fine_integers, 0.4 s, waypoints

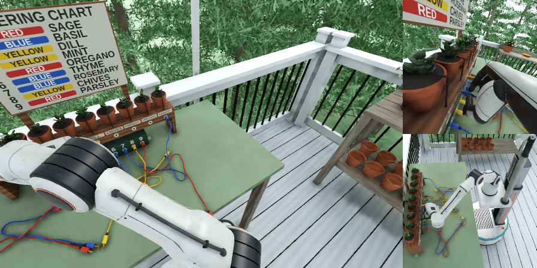R 692 265 127, 41 -20 -89, -2 -98 21, 3, tips 23 49 154, 25 83 157, 9 64 89, -14 61 79, -32 60 72. Base. Head -33 44. Camera 11 114 721, 61 -39 -69, -54 -84 0
69184,26471,12745,28645,378,6178,338,2345,4874,15412,2547,8267,15658,938,6418,8888,-1436,6140,7936,-3168,5952,7175,0,0,0,-5712,7664

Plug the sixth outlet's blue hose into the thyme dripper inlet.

67740,26323,12749,28574,749,6863,452,2445,4774,15412,2547,8667,15658,939,6067,10138,-1427,5764,8929,-3050,5675,8064,-3,-2,-1,-5712,7672
